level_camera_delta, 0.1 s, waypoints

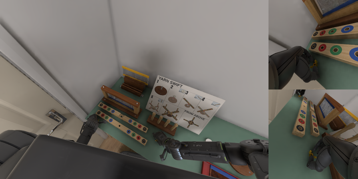R 155 778 133, 0 100 -1, -52 1 86, 9, tips 14 24 91, 15 54 91, 5 36 63, -8 34 56, -18 33 50. L -285 780 265, 0 100 0, 48 0 -88, 9, tips 14 -24 90, 15 -55 91, 5 -37 62, -8 -33 55, -17 -33 50. Base. Head 12 54. Camera 784, 0 81 59, 100 0 0

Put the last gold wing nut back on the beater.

R500506501501500500499t499500499i500500500m500500500r500500500l500500500 L499505500500500500499t500500500i500500500m500500500r500500500l500500500 B500501500
